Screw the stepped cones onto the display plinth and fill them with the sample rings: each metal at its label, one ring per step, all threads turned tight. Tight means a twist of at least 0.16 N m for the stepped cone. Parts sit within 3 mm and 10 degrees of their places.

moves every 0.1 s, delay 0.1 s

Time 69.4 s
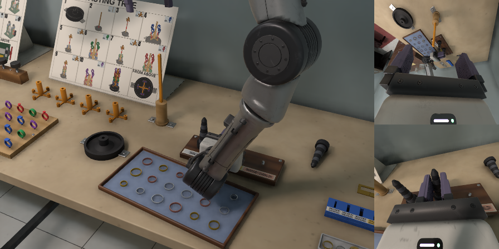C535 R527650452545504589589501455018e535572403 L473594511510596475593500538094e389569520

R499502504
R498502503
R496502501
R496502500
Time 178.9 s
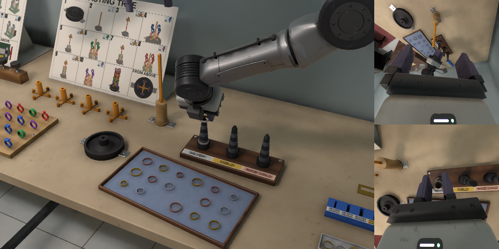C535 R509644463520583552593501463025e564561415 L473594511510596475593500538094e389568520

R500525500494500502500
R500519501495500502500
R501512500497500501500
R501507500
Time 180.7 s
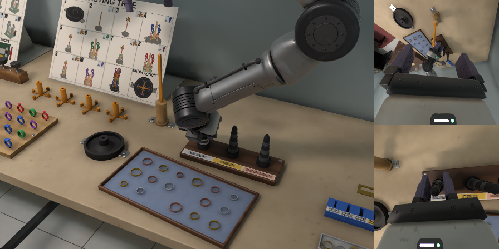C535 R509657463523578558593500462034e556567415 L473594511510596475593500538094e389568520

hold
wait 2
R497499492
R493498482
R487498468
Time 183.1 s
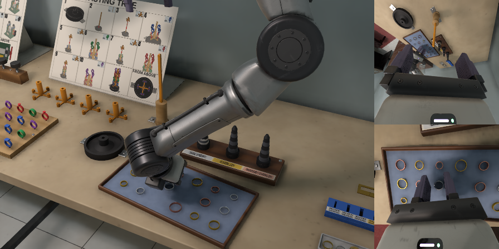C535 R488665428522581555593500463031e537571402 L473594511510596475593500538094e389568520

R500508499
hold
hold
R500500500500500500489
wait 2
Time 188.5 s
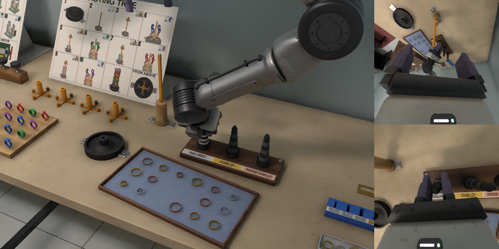C535 R509654463524578558593500462026e557566414 L473594511510596475593500538094e389568520

hold
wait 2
R496499490
R492498478
R490498463
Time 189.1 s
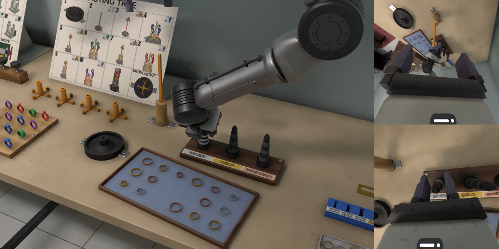C535 R509654462524578558593500462032e557566413 L473594511510596475593500538094e389568520

R493499454500500500497
R503503450499500501500
R513507450
R519509451498500500500
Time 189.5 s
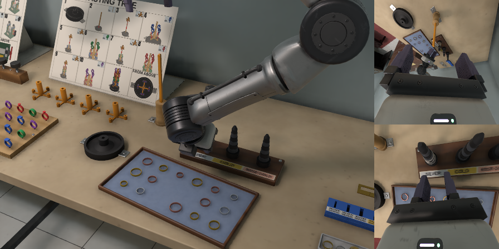C535 R506654443523578558593500462032e555563404 L473594511510596475593500538094e389568520

R519510450498500501500e505491487
R519509451498500501500
R519509454
R515507462499500500500
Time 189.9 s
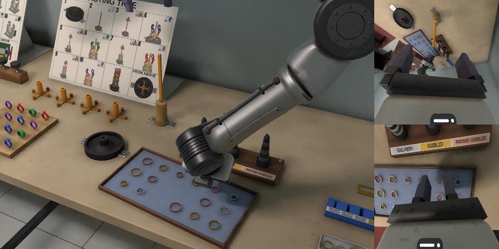C535 R515658419522580556593500462029e557559396 L473594511510596475593500538094e389568520

R510505473499500500500
R505503486
hold
hold
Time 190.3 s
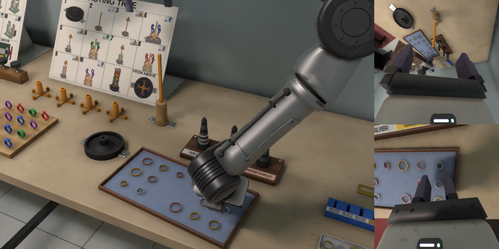C535 R519660409522581555593500462029e556558394 L473594511510596475593500538094e389568520

hold
R501500500
hold
hold
hold
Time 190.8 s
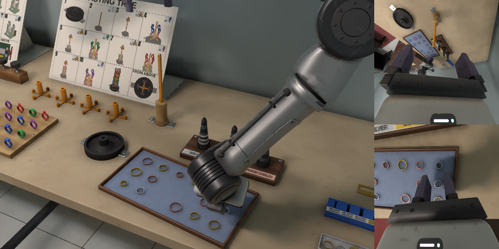C535 R519660409522581555593500462029e556558394 L473594511510596475593500538094e389568520

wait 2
R500506501
R499512501
R498514501
R499513501
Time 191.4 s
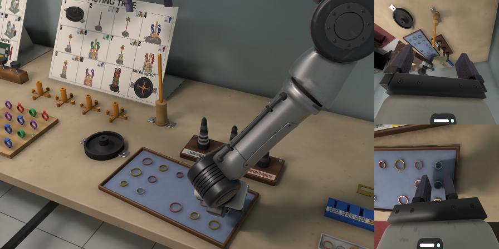C535 R518665409522581555593500462029e553560395 L473594511510596475593500538094e389568520

R500508500499500500500
R500503500
hold
R500500500500500500489
R500500500
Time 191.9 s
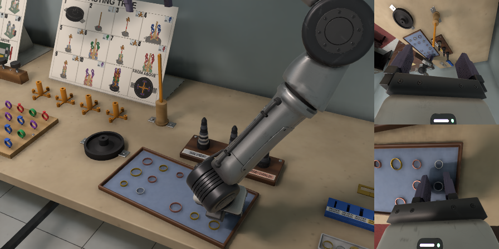C535 R518667409522581554593500462029e552561395 L473594511510596475593500538094e389568520

hold
hold
hold
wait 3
R500492503
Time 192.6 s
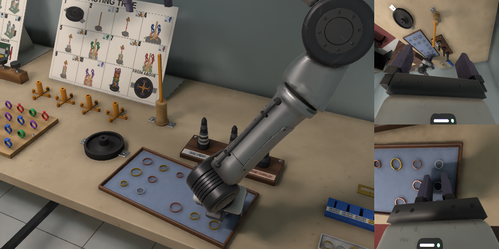C535 R518667409522581554593500462021e552561395 L473594511510596475593500538094e389568520

R498483509
R496476522
R494474535
R493475542e518494512
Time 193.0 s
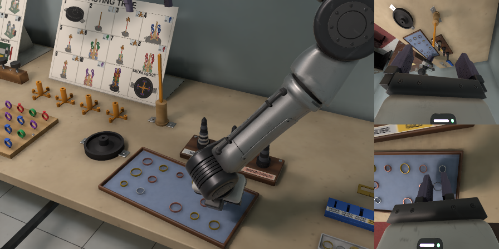C535 R517659416522581554593500462021e559557396 L473594511510596475593500538094e389568520

R492476543
R492477543
R492477543
R492478543
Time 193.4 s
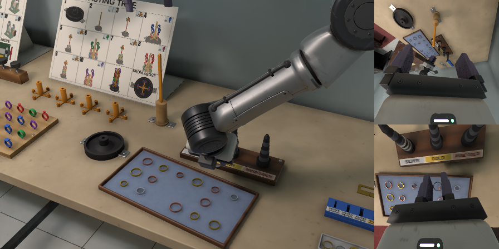C535 R514649432522581554593500462021e564556400 L473594511510596475593500538094e389568520

R492480544
R491484545
R491489545
R493494536e498508520
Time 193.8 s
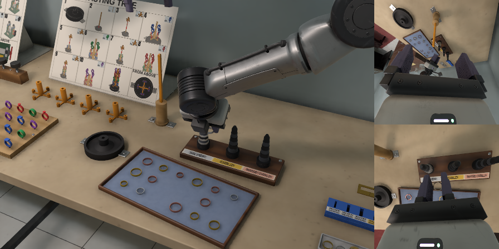C535 R511641452522581554593500462021e565557406 L473594511510596475593500538094e389568520

R496498525e498507516
R498500513
hold
hold
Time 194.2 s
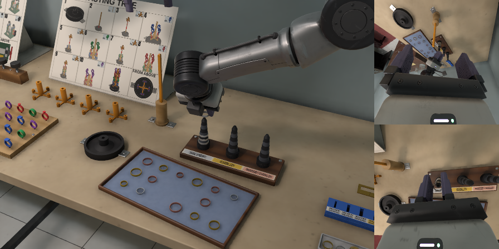C535 R509639463522581554593500462021e565560412 L473594511510596475593500538094e389568520

hold
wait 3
R500508500496500502500
R500517501493500503500
R501521502492500503500
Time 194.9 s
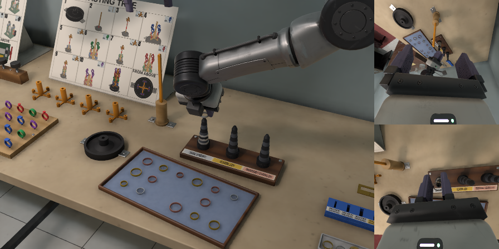C535 R509642463521583551593500462021e564561414 L473594511510596475593500538094e389568520

R500520501492500503500
R501514501495500502500
R500508501498500501500
R500504500501500500500
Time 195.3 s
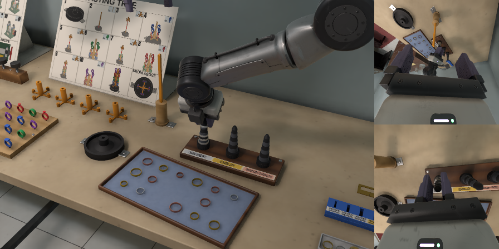C535 R509649464517588544593500462021e563562416 L473594511510596475593500538094e389568520

R500501498504500498500
R499501498510500496500
R499502499514500495490
R499503499511500496490
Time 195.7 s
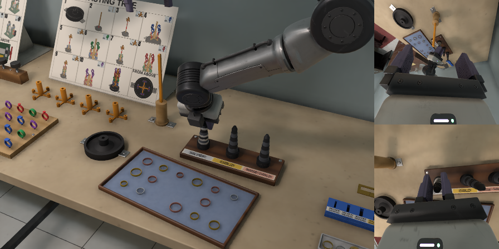C535 R509650463521583552593500462021e560564414 L473594511510596475593500538094e389568520

R500504500505500498490
R500503500502500499500
hold
hold
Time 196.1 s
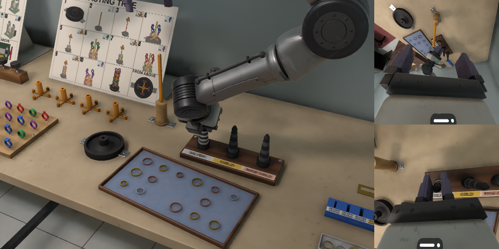C535 R509651463524578559593500462020e558565413 L473594511510596475593500538094e389568520

hold
hold
hold
R500500500500500500510
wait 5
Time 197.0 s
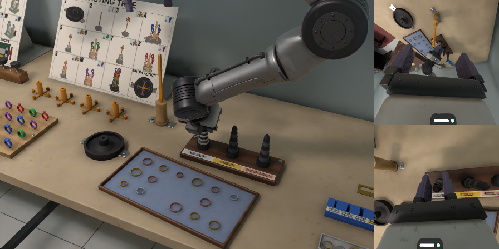C535 R509651463524578559593500462030e558565413 L473594511510596475593500538094e389568520

hold
hold
R496499491
R492498480
R485498466
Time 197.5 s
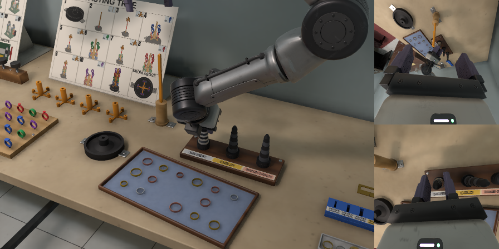C535 R507651459524578558593500462030e557565411 L473594511510596475593500538094e389568520

R478499460499500500497
R469505461499500501500
R463510466499500501500e471511490
R461513469498500500500
